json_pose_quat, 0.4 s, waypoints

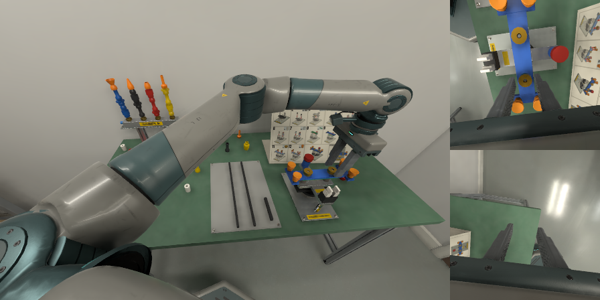R 759 -533 232, 0 0 -100, -86 -51 0, 52. L 628 -152 161, 0 0 -100, 85 52 0, 42. Base. Head 26 42. Camera 133 34 578, 66 33 -67, 44 -90 0
{"right": {"position": [0.759, -0.533, 0.232], "rotation": [0.000, 0.869, -0.495, 0.000], "gripper": 0.052}, "left": {"position": [0.628, -0.152, 0.161], "rotation": [0.002, -0.488, -0.873, 0.000], "gripper": 0.042}, "base": [0.000, 0.000, 0.000], "head": [0.453, 0.733]}

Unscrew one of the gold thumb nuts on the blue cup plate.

{"left": {"position": [0.628, -0.152, 0.150], "rotation": [0.002, -0.487, -0.873, 0.000]}}
